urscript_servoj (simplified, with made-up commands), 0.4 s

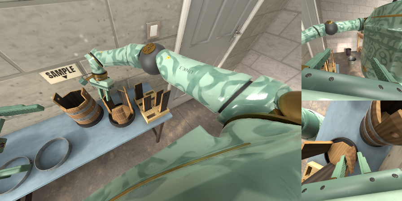R joints 91 -5 -114 37 -81 88 -119, 549 13 174, -18 21 -96, 78 62 -1, 31. L joints 23 61 -15 126 -56 80 -99, 293 151 417, -27 -96 -7, -94 28 -19, 110. Torso joints 398. Base. Head -30 53. Camera 110 -36 626, 52 -30 -80, -50 -87 0
right: servoj([1.5928, -0.0836, -1.9964, 0.6480, -1.4142, 1.5348, -2.0762])
right: rq_move(184)
left: servoj([0.4094, 1.0567, -0.2539, 2.2054, -0.9799, 1.3990, -1.7260])
left: rq_move(0)
set_torso([0.398])
set_base([0.000, 0.000, 0.0000])
set_head([-0.5188, 0.9327])

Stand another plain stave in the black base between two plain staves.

right: servoj([1.6025, -0.0758, -1.9949, 0.6642, -1.4138, 1.5369, -2.0699])
right: rq_move(181)
set_base([0.000, 0.000, 0.0001])
